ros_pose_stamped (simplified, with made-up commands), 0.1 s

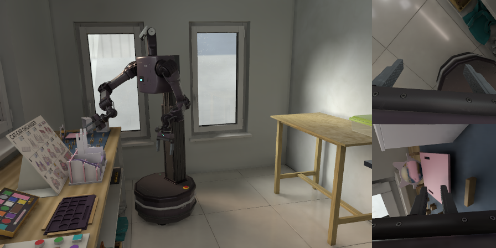R 546 -142 806, 75 -43 -50, -43 25 -87, 23. L 244 371 692, 17 3 -99, 17 -99 0, 110. Base. Camera 1200 1747 1251, -62 -75 -22, -76 64 -3
right_pose: {position: {x: 0.5458, y: -0.1418, z: 0.8065}, orientation: {x: -0.433, y: 0.750, z: -0.433, w: 0.250}}
right_gripper: {position: 0.0231}
left_pose: {position: {x: 0.2444, y: 0.3709, z: 0.6921}, orientation: {x: -0.993, y: -0.086, z: -0.085, w: 0.008}}
left_gripper: {position: 0.1100}
base: {forward: 0.0000, left: 0.0000, turn_left: 0.000}

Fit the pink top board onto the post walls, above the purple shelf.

right_pose: {position: {x: 0.5449, y: -0.1406, z: 0.7947}, orientation: {x: -0.433, y: 0.750, z: -0.433, w: 0.250}}
left_pose: {position: {x: 0.2446, y: 0.3708, z: 0.6919}, orientation: {x: -0.993, y: -0.086, z: -0.085, w: 0.008}}
base: {forward: 0.0000, left: -0.0002, turn_left: 0.000}
